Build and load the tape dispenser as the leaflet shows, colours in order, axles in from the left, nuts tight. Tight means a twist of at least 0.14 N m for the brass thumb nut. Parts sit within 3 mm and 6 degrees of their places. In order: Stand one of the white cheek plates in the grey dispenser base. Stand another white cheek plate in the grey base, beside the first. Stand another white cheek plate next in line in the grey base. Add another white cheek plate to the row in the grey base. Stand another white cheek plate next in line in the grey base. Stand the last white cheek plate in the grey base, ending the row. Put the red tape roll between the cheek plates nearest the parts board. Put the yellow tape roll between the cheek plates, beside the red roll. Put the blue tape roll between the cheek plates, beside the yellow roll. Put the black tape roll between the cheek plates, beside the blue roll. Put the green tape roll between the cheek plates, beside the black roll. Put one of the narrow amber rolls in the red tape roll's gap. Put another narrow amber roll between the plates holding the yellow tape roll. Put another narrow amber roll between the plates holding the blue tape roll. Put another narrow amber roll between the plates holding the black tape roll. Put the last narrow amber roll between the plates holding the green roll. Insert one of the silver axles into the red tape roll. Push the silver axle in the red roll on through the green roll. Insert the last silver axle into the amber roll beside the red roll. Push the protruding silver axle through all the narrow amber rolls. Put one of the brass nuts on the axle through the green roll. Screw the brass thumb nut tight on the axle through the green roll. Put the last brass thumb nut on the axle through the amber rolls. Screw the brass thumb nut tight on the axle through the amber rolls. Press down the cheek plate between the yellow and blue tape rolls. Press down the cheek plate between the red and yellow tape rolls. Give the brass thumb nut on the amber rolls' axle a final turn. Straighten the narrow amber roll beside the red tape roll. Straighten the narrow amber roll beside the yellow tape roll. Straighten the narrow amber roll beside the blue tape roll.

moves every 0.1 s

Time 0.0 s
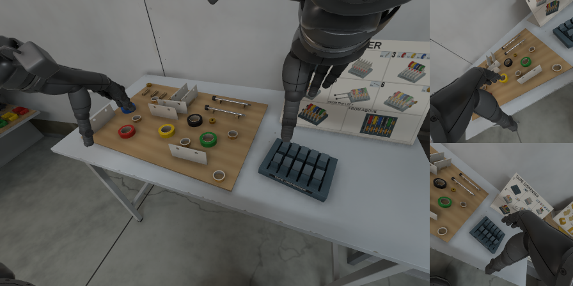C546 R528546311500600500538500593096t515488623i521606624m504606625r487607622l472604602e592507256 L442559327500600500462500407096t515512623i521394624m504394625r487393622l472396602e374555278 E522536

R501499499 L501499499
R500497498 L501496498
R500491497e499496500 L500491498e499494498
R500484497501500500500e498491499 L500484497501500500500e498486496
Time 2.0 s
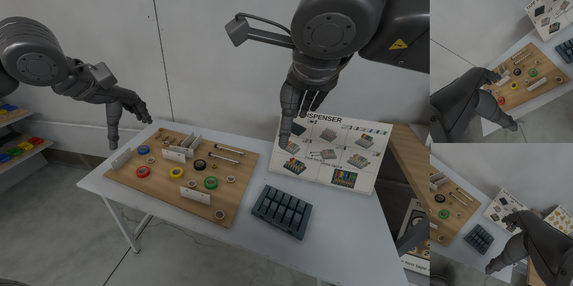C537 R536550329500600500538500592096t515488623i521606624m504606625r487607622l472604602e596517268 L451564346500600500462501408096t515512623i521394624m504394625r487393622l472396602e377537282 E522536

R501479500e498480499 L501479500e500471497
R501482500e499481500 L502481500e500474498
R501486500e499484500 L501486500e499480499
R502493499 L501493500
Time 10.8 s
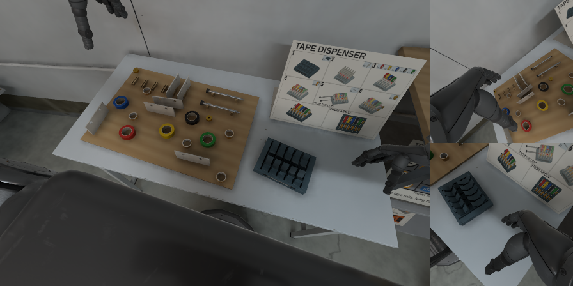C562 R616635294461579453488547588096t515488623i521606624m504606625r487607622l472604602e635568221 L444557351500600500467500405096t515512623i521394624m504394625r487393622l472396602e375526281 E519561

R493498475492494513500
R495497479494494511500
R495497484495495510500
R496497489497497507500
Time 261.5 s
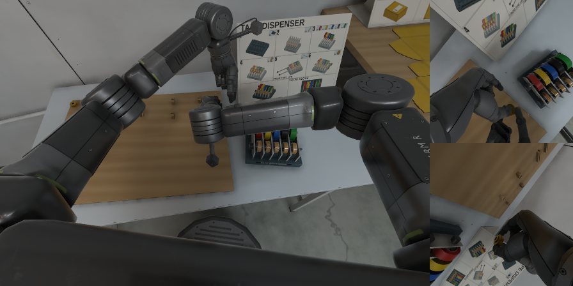C560 R510618346568544558427547550011t515528624i515563625m506545563r490543556l478542551e571567306 L516614359513575435477438425024t515480624i515427626m506456570r490459563l479460555e447577318 E507558

R483480474501506506500 L507525494495475483500t500498500m500501504r500501504
R506486480502512513500 L508539485494470480500m500501503l500500502
R532494490504517520500e537508490 L510540483495471481500r500500501l500500502e477555464
R551499497505521524500 L515536481496479486500m500500501
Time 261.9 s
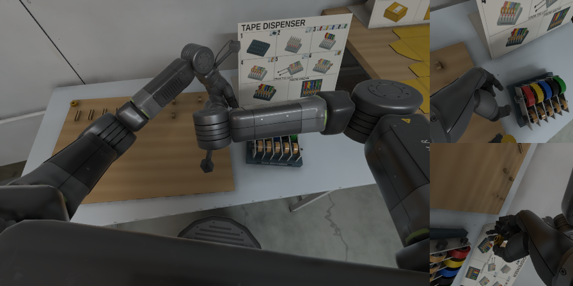C560 R516614339567557547430529565011t515528624i515563625m506545563r490543556l478542551e576569305 L522629354556560443491436423022t515479624i515427626m506457574r490460566l478461558e438596308 E507558

R558501499505522525500 L520529481498488492500l500500502
R559502500505522526500 L517518485499494496500
R558502501505521526500e560509462 L512510489500498499500l501500501
R558503501505521527500e560506455 L505505494
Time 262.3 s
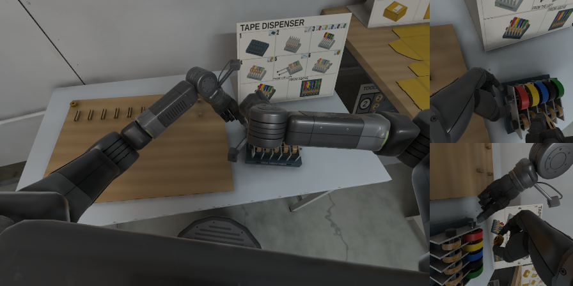C560 R539615339553578533448500585011t515528624i515563625m506545563r490543556l478542551e600574292 L527636348563557447494436424022t515479624i515427626m506457574r490460566l479461560e437605301 E507558

R559503502505521527500e557504448
R559503502506521527500e551501444
R559503502506520526500e545496442
R559505501506520526500e540492441
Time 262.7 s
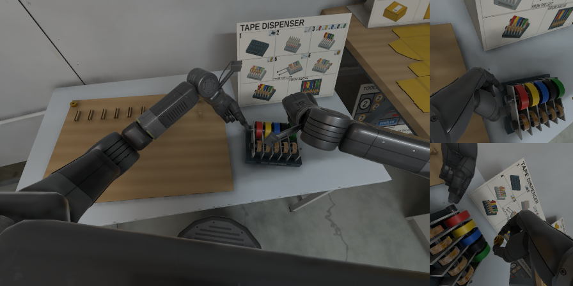C560 R563618340528592527480478595011t515528624i515563625m506545563r490543556l478542551e622574269 L527637348563557447494436424022t515479624i515427626m506457574r490460566l479461560e437605301 E507558

R557507501505519526500
R546518501504516521500
R532531500503511514500
R515540500502506507500
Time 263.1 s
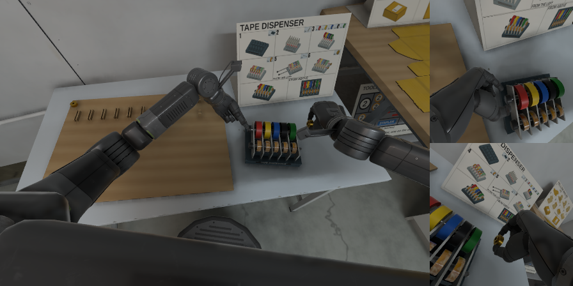C560 R579628340508596528507471595011t515528624i515563625m506545563r490543556l478542551e631573251 L527637349563557447494436424022t515479624i515427626m506457574r490460566l479461560e437605301 E507558

R504541499
R498530499
R498517499t500514496
R499505499
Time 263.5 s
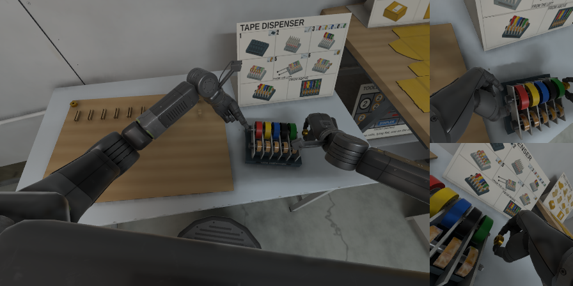C560 R580639340508595529508471595011t515528624i515563625m506545563r490543556l478542551e629578250 L527637349563557447494436424022t515479624i515427626m506457574r490460566l479461560e437605301 E507558

R500501499500500500500
hold
hold
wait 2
R498498500
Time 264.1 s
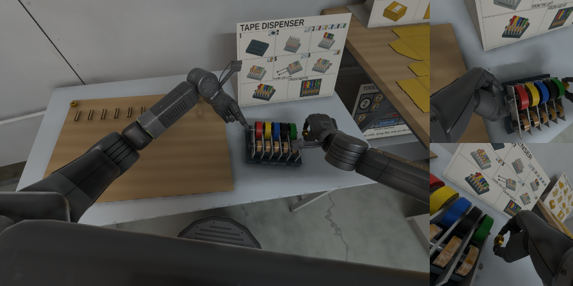C560 R580640340508595529508471595011t514528624i515563625m506545563r490543556l478542551e629579250 L527637349563557447494436424022t515479624i515427626m506457574r490460566l479461560e437605301 E507558

R497497500 L498499499
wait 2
R499499499
hold
L500500498499500500500t500495500i500506500
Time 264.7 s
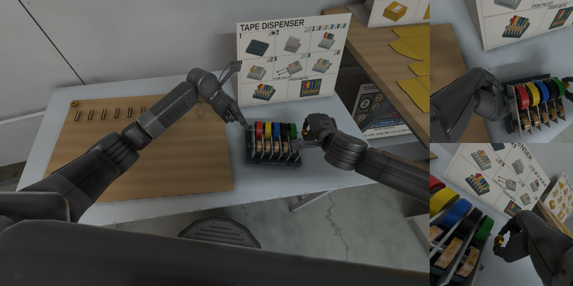C560 R579639340508595529508471595011t514528624i515563625m506545563r490543556l478542551e629579250 L527637348563557447494436424022t515479624i515427626m506457574r490460566l479461560e437605301 E507558

R498499499500500501500 L503503496496500500500
R496499500500499502500 L505505495494500500500t500495500i500507500
R495499500501498503500 L506505494493500500500t500496500i500507500
R495498500501498503500 L505504494495500501500t499496500i500507500
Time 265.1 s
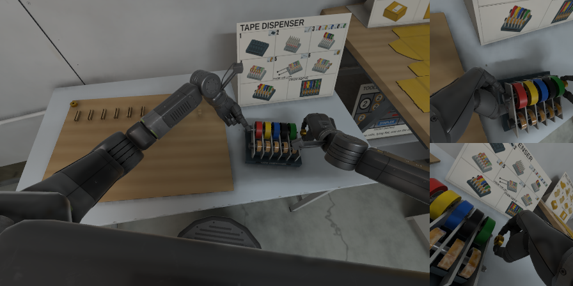C560 R578640340504595529507470595011t514528624i515563625m506545563r490543556l478542551e629579250 L529639346563552442494429430011t515473624i515436626m506457574r490460566l479461560e440605301 E507558

R496498500500499502500 L504503495t500496500i501507500
R497498500 L502501497t500496500i500502499
Lt500498499i500505498
Lt500493498i501510497m500500499r500500499l500500499
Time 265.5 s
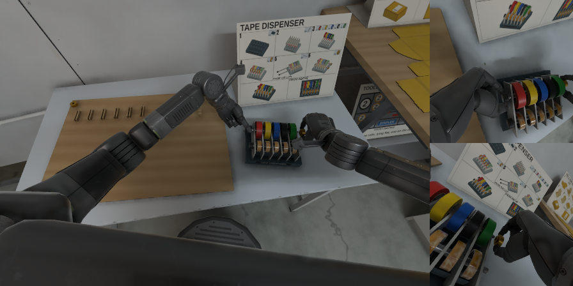C560 R577639341503596529507471595011t514528624i515563625m506545563r490543556l478542551e629579250 L530640346562552442495429430009t515471624i515438626m506457574r490460566l479461560e441605301 E507558

Lt501488496i502515495m500500497r500500497l500500497
Lt501486496i503516495
L501499498t501486496m500500497r500500497l501500497
L502499498m500500497r500500497l501499498
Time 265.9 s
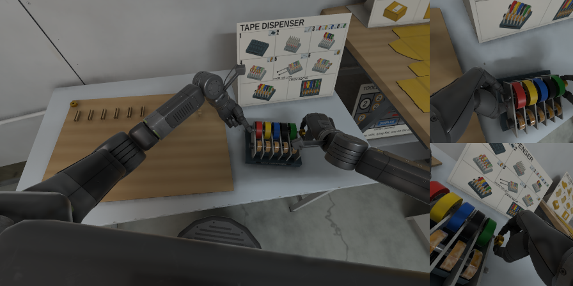C560 R577639341503596529507471595011t514528624i515563625m506545563r490543556l478542551e629579250 L530640346562553442495429430007t515470624i516439626m506456571r490460563l479460556e441605301 E507558

L503499498m500500497r500500497l501499498
Lm500500497r500500497l500500498
hold
Rt502514496i502486496 Lm500500497r500499497l500500498
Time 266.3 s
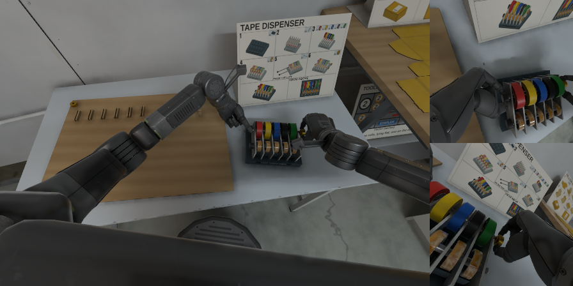C560 R577639341503596529507471595011t514528624i515563625m506545563r490543556l478542551e629579250 L531640346562553442495429430007t515470624i516439626m506456567r491460559l479460554e442605301 E507558

hold
Lm500500497l500499498
Lm500500497r499499498
hold
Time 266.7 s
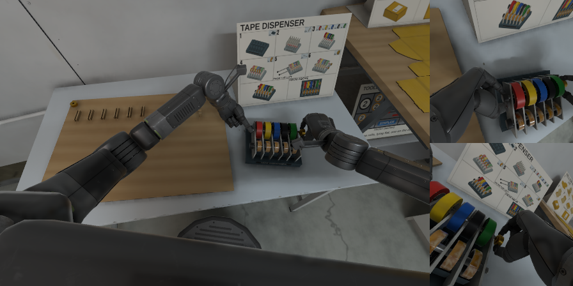C560 R578639341503596529507471595011t515528624i515563625m506545563r490543556l478542551e629579250 L531640346562553442495429430007t515470624i516439626m506456564r490459557l479459552e442605301 E507558

R497498500500499500500
R496498500e500497504 Lm500499499r500498499l500499499
R496498500500499499500
hold
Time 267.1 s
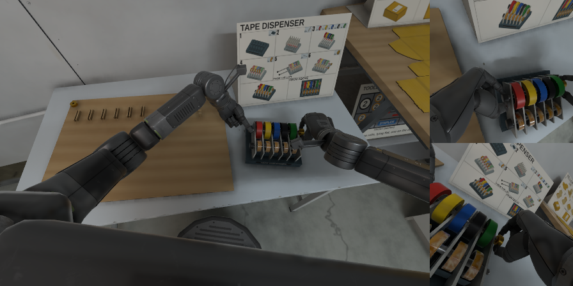C560 R577639341503596529506471595011t515528624i515563625m506545563r490543556l478542551e629578251 L531640346562553442495429430008t515470624i516439626m506455562r490457556l478458551e442605301 E507558

R497499499
hold
R498499499
R498499499
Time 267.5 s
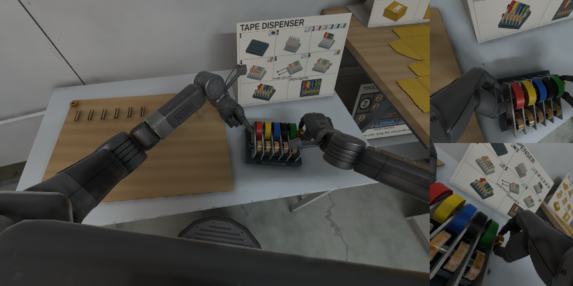C560 R576639341503596529505471595011t515528624i515563626m506545563r490543556l478542551e629578251 L531640346562553442495429430008t515470624i516439626m506455562r490457556l478458551e442605301 E507558

R497499500
R496498500
R496498500
R496498499
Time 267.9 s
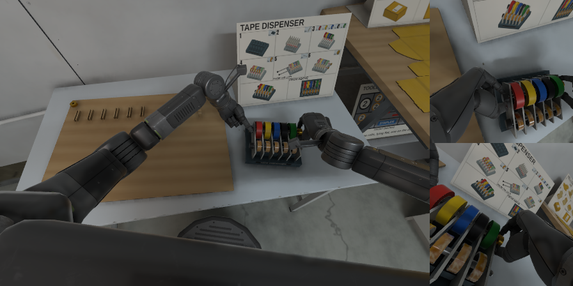C560 R575639341503596529506471595011t515528624i515563625m506545563r490543556l478542551e628579252 L531640346562553442495429430008t515470624i516439626m506455562r490457556l478458551e442605301 E507558

R497499499
R497499499
hold
hold
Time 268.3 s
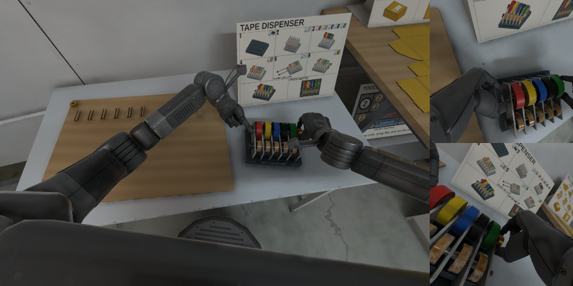C560 R575639341503596529506471595011t514528624i515563626m506545563r490543556l478542551e628579252 L531640346562553442495429430008t515470624i516439626m506455562r490457556l478458551e442605301 E507558

R497499500497500501500 L500498498504500499500
R497499501494500501500 L500498497511500498500
R497499502488500501500 L500498496522500498500
R497499502482499501500 L500497495531500497500
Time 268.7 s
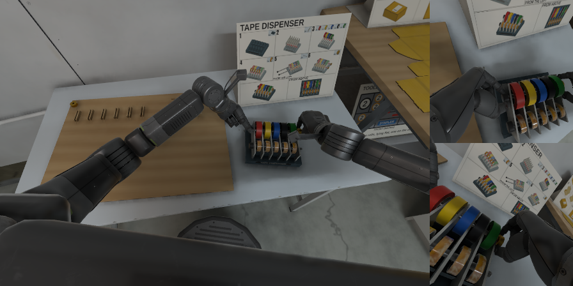C560 R574639342502598517506483598011t514528624i515563626m506545563r490543556l478542551e628578255 L531639346563563455494446416008t516470624i516439626m506455562r490457556l478458551e438608299 E507558

R497499503479499502500 L500497494536500497500
R498499503477500502500 L500498493538500497500
R498500503476500502500 L501499492539501497500
R498500503476500502500 L501500492540501496500
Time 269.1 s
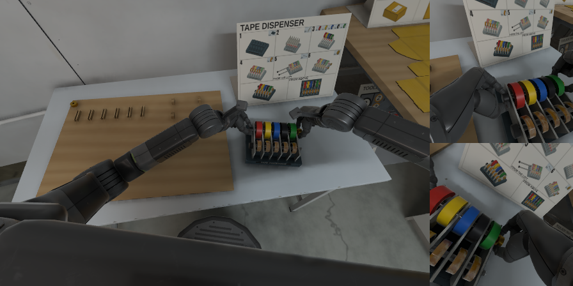C560 R575640342499599485506515599011t514528624i515563625m506545563r490543556l478542551e625574264 L531639345566575492492497400008t516470624i516439626m506455562r490457556l478458551e430615288 E507558

R498500503477499502500t503514496 L501500492541500496500
R498501503477499502500 L500501493540500496500
R498501503477500502500e481495529 L501501493538500496500
R497501503479500502500 L501501494535500497500
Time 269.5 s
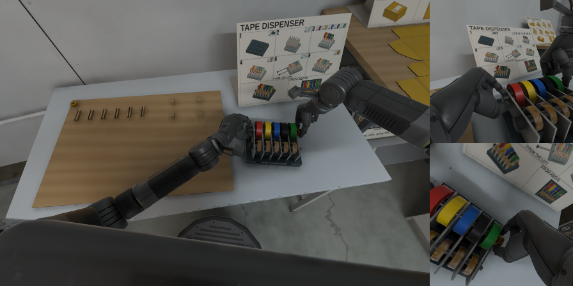C560 R575640342497589455505545589011t514528624i515563625m506545563r490543556l478542551e619572275 L531639344570564532493550413008t515470624i516439626m506455562r490457556l478458551e430625266 E507558

R497500502484500501500 L501502494527500498500t502486496
R497500501490500501500 L501503495518500499500
R498499500495500501500 L501502497510500499500
hold
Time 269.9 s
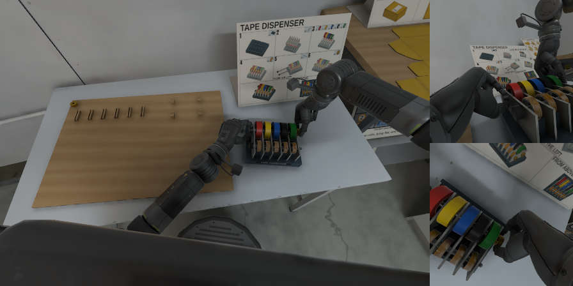C560 R575640342496583444505556582011t514528624i515563625m506545563r490543556l478542551e614572281 L531639343570555545494568427007t515470624i516439626m506455562r490457556l478458551e442630248 E507558

R497499499
hold
hold
Rt503511497i502489497 L500500499t502490497i501512496
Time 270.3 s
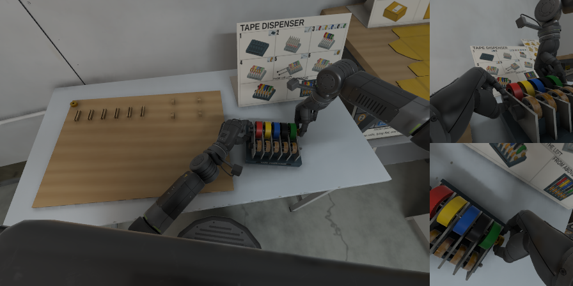C560 R575640342496583444505556582011t514528624i515563626m506545563r490543556l478542551e614572281 L531639343570554546494568427007t515470624i516439626m506455562r490457556l478458551e443630247 E507558

R497498500501500500500t501504499i501496499 L500499499499501500500t501497499i501504499
R497497499506500500500t500499500i500501500 L500498500494501500500t500501500i500499500
R498497498512501500500t500499500i500501500 L500497501487500500500t500501500e467492540
R500497496521501500500t500498500i500501500 L499496504477500501500t500502500i500499500
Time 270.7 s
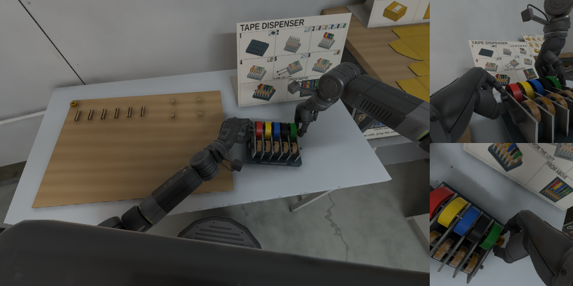C560 R574639342495589454505546589014t514526624i515565626m506545563r490543556l478542551e616572278 L532639343571560538494558419010t515471624i516437626m506455562r490457556l478458551e436629254 E507558

R501496495529502500500t500498500i500502500 L498497506468500503500t501502500i500498500
R501497493533502501500t500496500i500504500 L498499506463500504500t501504500i500496500
R501498492535501501500 L499500505461501504500t500503500
R501498492535500501500t500498500 L499499504460501503500t500501500i500496499m500501505r500501502l500501501
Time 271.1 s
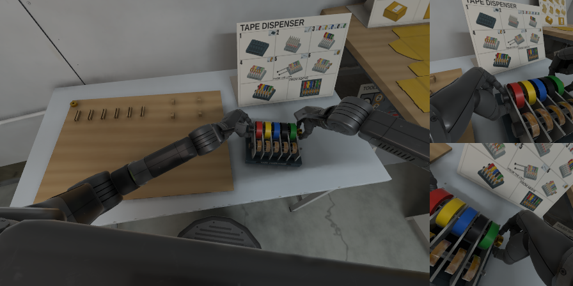C560 R575639341495600500507501600019t514523624i515568626m506545563r490543556l478542551e627573261 L531639345568574502493510401016t515475624i516434626m506455563r490457556l478458551e426618281 E507558

R500499492533500501500t501500500i500502499m500499505r500500503l500498504 L499499505463501503500i499498499m500502507r500502506l501502505e504472544
R500500493531500502500t501501500m500498507r500499504l500499503e504524458 L499499505466501503500i499499500m500502508r500502504l500502504
R500501494529500501500i500501500m500498507r500498507l501498506e498531458 L499499505468500503500m500500506r500503504l501502506
R501502494528500501500m500500506r500499504l501500503e493534460 L500499504470500502500m500499504r500501505
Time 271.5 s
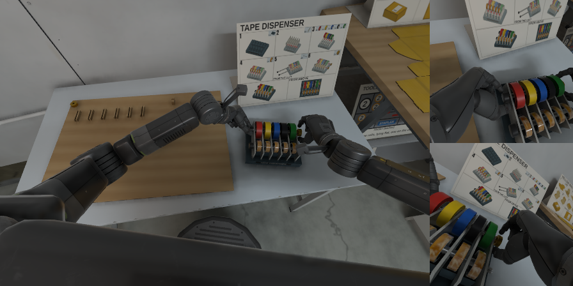C560 R575639340493591542507459591018t515523624i515570625m506543570r490541561l478540556e629582244 L531639345564569467493462408015t515475624i515432626m507457572r490460561l479461557e430608296 E507558

R500502495527499501500m500500504r500501504l500500503e487538460 L500500504471500502500m500500502l501500504
R501503495525499500500r500500502l500500502e480541460 L499501503473501502500m500500502r500499503l500500502
R502504496521500500500m500500502r500500502 L499500503478500501500r500500502
R502504497516501500500 L499501501483500501500
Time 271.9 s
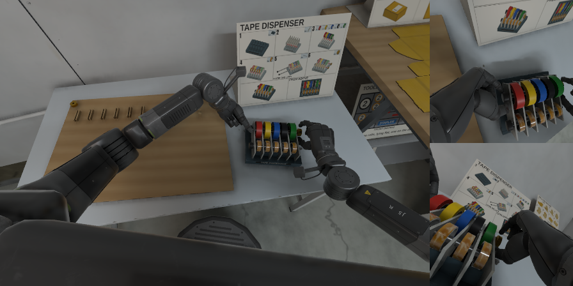C560 R575639340491572569506432573018t515524624i515570626m507543574r490541564l478540558e623596229 L531639346563554444494432427015t515475624i515432626m507457574r490460566l479461559e437603303 E507558

R501503498r500499501l501500501 L500500500491500501500
R501501499503500499500r500499501
L499499500500500500500
Rr500500501l500499501
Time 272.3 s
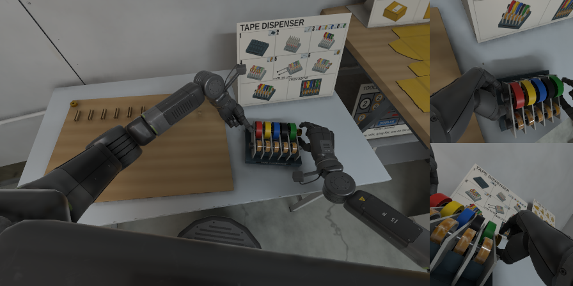C560 R576639340492569572505428569018t515524624i515570626m507543574r490540565l479540559e620599226 L531639346562552441495428431015t515475624i515432626m507457574r490460566l479461559e439602304 E507558

R499500500t500502501i500496500 Lt499498501i500505500
R499500500500501500500t500504501i500494500 L499500499t499496501i500506500
R499500500t500504500i500494500 Lt500496500i501507499
Rt500506500i500494500 L499500499t500494500i501507500
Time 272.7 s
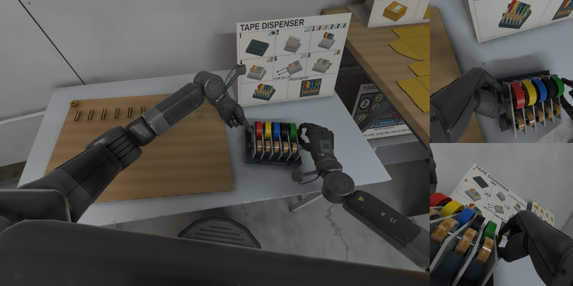C560 R576639340492569572506428569013t515527625i515566626m507543574r490540566l478539560e620600226 L531640346562552442495428431009t515472625i515437626m507457574r490460566l479461559e439602304 E507558

R499500500498500500500t500506500i500499500 L500500499502500499500t500498499i500503499
R499499501493500501500t500503499i500495498 L500499499507500499500t501493498i501507498m500500499r500500499l500500499
R498497502488500501500t501507498i502489497m500500498r500500498l501500498 L499498498513500499500t501487496i502512496m500500497r500500497l501500497
R498496503482500502500t501511496i502483495m500500497r500500497e517473525 L499498497521500499500t501484495i502514495
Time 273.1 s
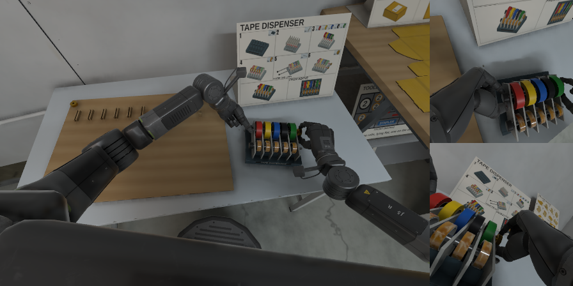C560 R575639340491577564507437577011t515528625i515565625m507544573r490540565l479539559e622597229 L531640346563558449494438422008t515470624i516439626m507457572r490460564l479461558e437603303 E507558

R498497503477500502500t502514496i503484495m500500497l501500497 L499498496526500498500m500500497r500500497l501499497
R499497504474500502500t502515496m500500497r500500497l501500497 L499498496528500497500t501485496i503514495m500500497r500500497l501499497
R499498504472500502500m500500497r500500497 L499498496529500497500i502514495m500500497r500500497
R500498504472500502500m500500497r500500497l501500498 L500499495530500497500m500500497r500500497l500500498
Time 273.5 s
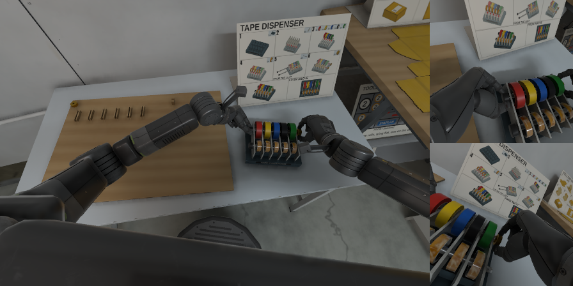C560 R575639341489594532509469595010t515528624i516563625m507544569r490540561l479539556e628585242 L531640345565572475492474404007t516470624i515439625m507457569r490460561l479460554e429609296 E507558

R500498504471500502500m500500497r500500497l500500498 L500499495531500497500
R499499505468500503500 L500500494535500497500m500500497r500499497l500500498
R499500506465499503500i501486496m500500497r500501497l500500498 L499501495538500497500
R499500506465499503500 L499501494539500497500t500486496m500500497l500499498
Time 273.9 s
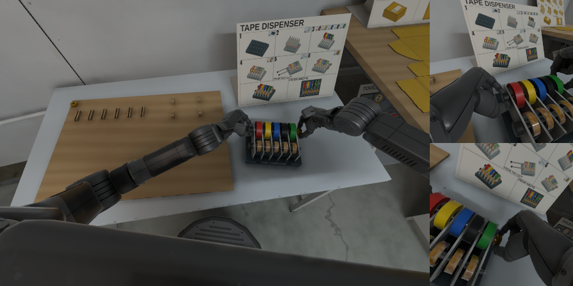C560 R576639342485598487509515599010t516528624i515563625m507544566r490541558l479539553e627578257 L531639345568572512491525404007t516470624i515439625m507456566r491459558l479460552e426618282 E507558

R498501505467500503500m500500497r500501498l500501498 L499501495537499497500r499499499
R498501504469500503500 L500501496534499497500
R498501503475500502500 L499502496528500497500m500499498r499499499l500499499
R498500502482500501500m500501499r500501499l500501499 L499503496520500498500
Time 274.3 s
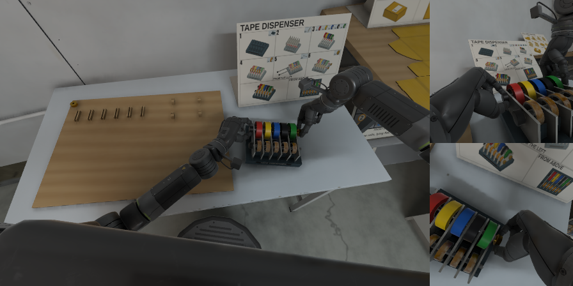C560 R576639342482584450507552585010t515528624i515564625m507544564r490541557l479540552e618578273 L531639344571557541493564423008t515470624i515439625m507456563r490459557l478459551e434628257 E507558

R498500501491500500500 L499503497511500499500
R498499500497500500500 Lr500498499
Rr499501499l500501500
hold
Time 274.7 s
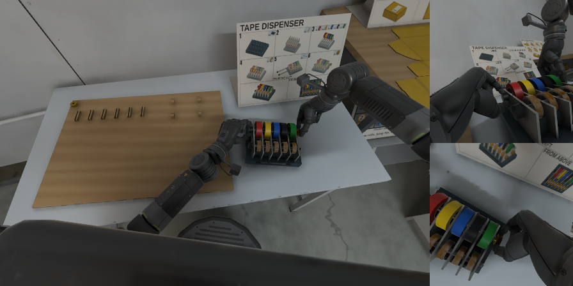C560 R575639342481582445507557582011t515529624i515564626m507545563r490542556l478541551e615578277 L531640344571554545494569427008t515469624i515438625m507455562r490457556l478458550e441630248 E507558

Rt501512497i502488497 Lt501489497i502512496
R499499500t501504499i501495499r501500500 L499500499t500496499i501505499
R499498500501500500500t500499500i500501500l500499500 L499499499499500500500t500501500i500499500r500501500
R499498499505500500500t500499500 L499497500494500500500t500502500
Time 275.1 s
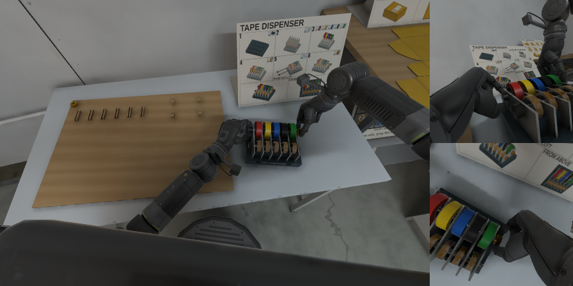C560 R575639342481582446507556583013t515527624i515566626m507545563r491542556l478541551e615578277 L531640344571555544494567426009t515470624i515436626m507455562r490457556l478458550e441630249 E507558

R500497498511500499500t500498500i500502500 L500496502488500501500t500502500i500499500
R500497497519500498500t500498500i500502500 L499497504479500501500t500502500i500498500e460482561
R500497495527500498500t500496500i500504500e525497465 L498498504471500502500t500503500i500497500e464474569
R500498493531500498500t500497500m500499504r499499502l501499502 L498499504466500504500e476469567
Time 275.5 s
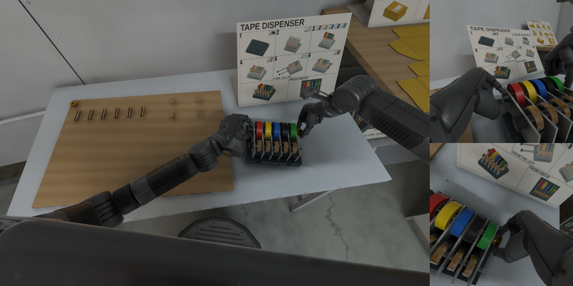C560 R576639342484595473508528596017t515524624i515569626m507545563r491542556l478541551e622577267 L531639344570567524493540409014t515473624i515434626m507455562r490458556l478458550e427624269 E507558

R499498492534500498500m500500506r499498506l501499505 L499498504462500504500i500498500m500500501r500500501l500500501e488467561
R499499492535500497500m499500506r499499505l501499504 L500498504461500504500m500501506r500502503l501503503e497467554
R498499492533500498500m499500506 L499499504463501503500m499501508r500502506l500501504
R498500494530500498500m500499504r500500502l500500502 L500498504466501503500m499501507r500501504l501502504
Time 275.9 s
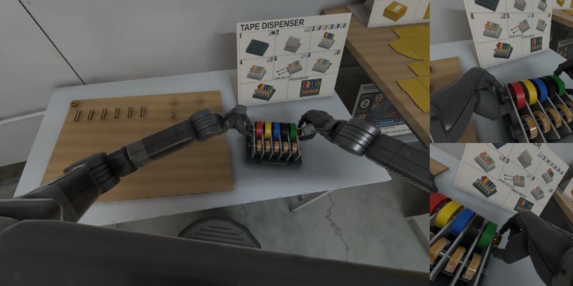C560 R575639341488597520508481598019t515523624i515571626m506544571r490541561l479539555e629579250 L531640345566574486492488401015t515474624i515432626m506457569r490460560l478460554e425611291 E507558

R498501494528500498500m500499504r500500502 L500499504468501502500m500501504r500500503l500500505
R499502495528500498500t500501500m500500502r500500502 L500499504469500502500m500500503r500500502
R499502496527500498500r500500502l500500502 L499500504470500502500r500500502l500500503
R499503496527500498500r500500502e478543461 L500500503471500502500m500500502r500500502
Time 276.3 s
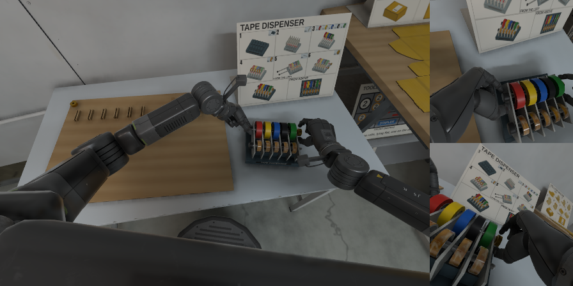C560 R575638340490583555506445583018t515524624i515571626m506543574r490541564l478539558e627588236 L531639346564563455493447416015t515475624i515432626m506457572r490460563l478461558e431604301 E507558

R500503496523501498500m500500501r500500502e471546459 L500500503475500502500m500499502r500500502l501500501
R502504496517502498500l501500501e472538466 L500500502481500501500r500500502l501500501
R502502498511501499500r500499501l501500501 L499499501489500501500r500500502
hold
